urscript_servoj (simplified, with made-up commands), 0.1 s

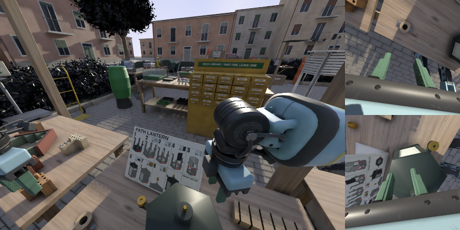R joints 124 33 -82 122 -77 97 169, 381 -107 1044, 0 0 -100, -98 -18 0, 36. L joints 122 83 -76 126 103 -106 -141, 358 391 1056, 1 0 -100, -10 -99 0, 50. Torso joints 423. Base. Camera 197 3 1359, 88 3 -47, 4 -100 0
right: servoj([2.1636, 0.5845, -1.4242, 2.1231, -1.3358, 1.6957, 2.9578])
right: rq_move(172)
left: servoj([2.1241, 1.4423, -1.3232, 2.1987, 1.7979, -1.8502, -2.4560])
left: rq_move(140)
set_torso([0.423])
set_base([0.000, 0.000, 0.0000])

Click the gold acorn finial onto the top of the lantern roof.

right: servoj([2.1891, 0.5939, -1.4418, 2.1112, -1.3163, 1.6861, 2.9371])
right: rq_move(126)
left: servoj([2.1174, 1.4425, -1.3288, 2.1993, 1.7927, -1.8440, -2.4572])
set_torso([0.425])
set_base([0.000, 0.000, 0.0003])
